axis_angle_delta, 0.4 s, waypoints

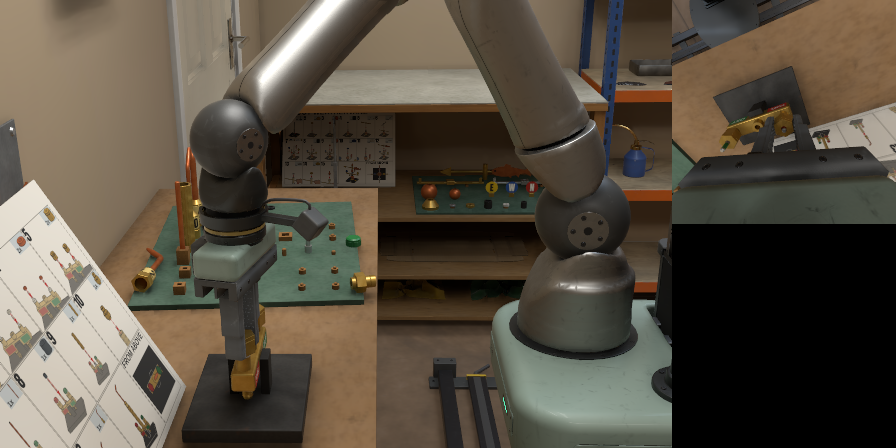R 443 227 106, -1 0 -100, 25 97 0, 26. Base. Camera 291 1065 549, 5 -94 -35, -100 -5 -2

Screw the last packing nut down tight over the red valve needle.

position: 0.0 0.0 -0.9; gripper: 0.0
